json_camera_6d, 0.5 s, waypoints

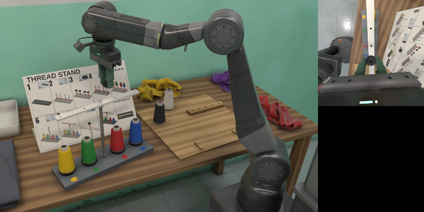R -175 -79 1052, -2 87 50, -70 -37 61, 28. Base. Camera 777, 3 -87 -50
{"arm": {"position": [-0.175, -0.079, 1.052], "rotation": [-0.718, 0.334, -0.610, -0.695, -0.372, 0.615], "gripper": 0.028}, "base": [0.000, 0.000, 0.000]}

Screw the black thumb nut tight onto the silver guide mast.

{"arm": {"position": [-0.202, -0.035, 1.054], "rotation": [-0.641, 0.363, -0.676, -0.767, -0.338, 0.546], "gripper": 0.022}, "base": [0.000, 0.000, 0.000]}
